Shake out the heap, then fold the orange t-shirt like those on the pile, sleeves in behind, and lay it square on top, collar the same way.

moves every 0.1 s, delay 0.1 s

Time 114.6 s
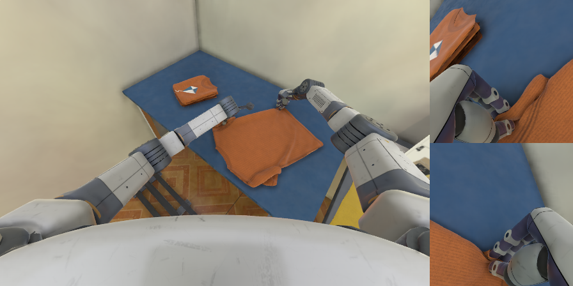C557 R593646406500600500477500597000t515537625i521551626m504551625r487547622l472549609e598576304 L513646379500600500520500402000t515465625i521450626m504450625r487453621l472451609e453599301 E500557

Rm501492496
Lt504467484
hold
Rt505534483i496480490m501491495
Lt504467484i496519491m501508496
hold
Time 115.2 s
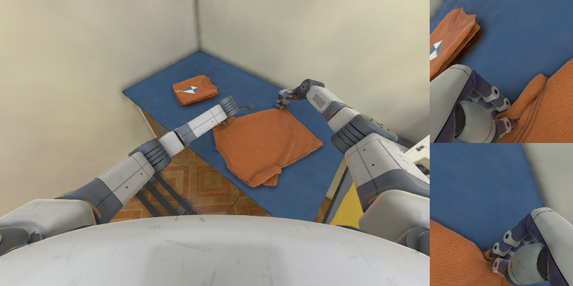C557 R594646405500600500477500597000t515540625i523551626m505550625r487547622l472549609e598576304 L513646379500600500520500402000t515464624i523450626m504450625r487453621l472451609e453599301 E500557

R500503501m499490495
L499503501
L499503501500499500500
hold
hold
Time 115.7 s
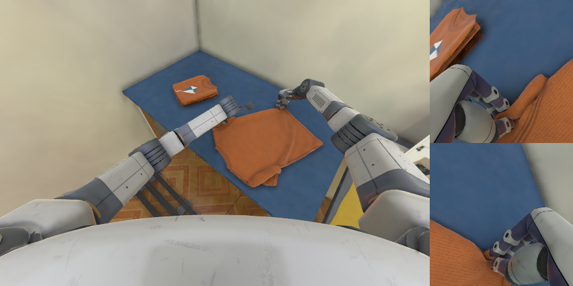C557 R593646405500600500477500597000t514541624i522551626m504550625r487547622l472549609e598576304 L513646379500600500520500402000t515463624i522449626m505450625r487453621l472451609e453599301 E500557

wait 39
R501500500501500500500 L500498500502500501500
R501497499503500501500 L500492498504500501500
R502495498505500501500 L501487496505500501500
R502492497506500501500 L503483494505500501500
R502491496507500501500 L504482492506500502500
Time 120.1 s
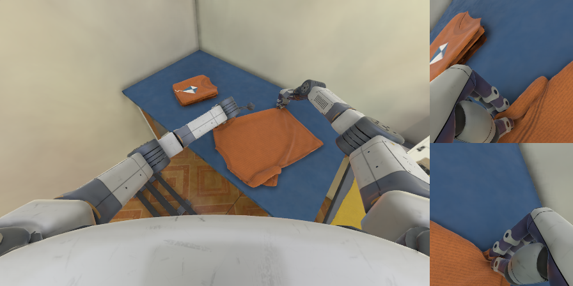C557 R594645405499600504477496597000t514541624i523551626m504550625r487547622l472549609e601577301 L513643377499600504520504402000t515463624i522449626m505450625r487453621l472451609e452600300 E500557

R502490496507500502500 L505482490507500502500
R503490495508500503500 L506483488508500502500
R504490494508500503500 L508483485509500502500e496502498
R506490492508500502500 L510485482508500502500
R506491490508500502500 L511487480508500501500
